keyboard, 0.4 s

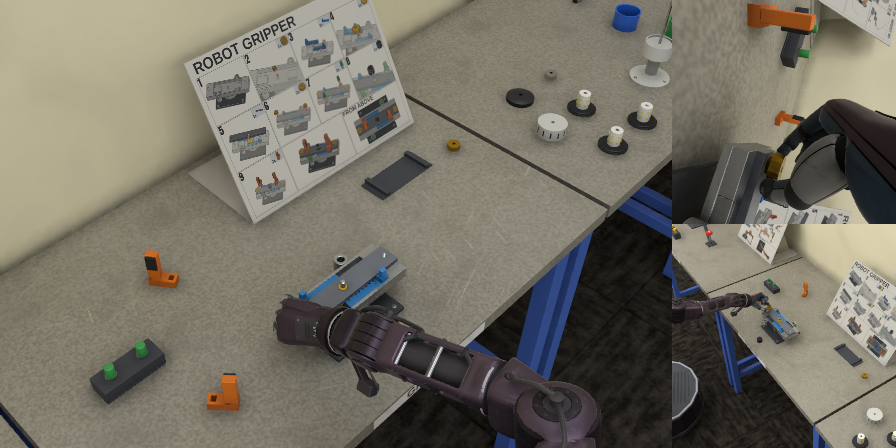R -53 972 801, -5 57 82, -100 0 -6, 14, tips 13 20 104, 13 58 105, 6 37 62, -8 34 55, -18 33 50. Base. Camera 1046, 0 70 72, 100 0 0

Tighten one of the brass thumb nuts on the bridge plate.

> a1 s1 e4 x14 thumb 4 33 -16 index 6 -32 -17 middle 0 0 -2 ring 0 0 -2 little 0 0 -2
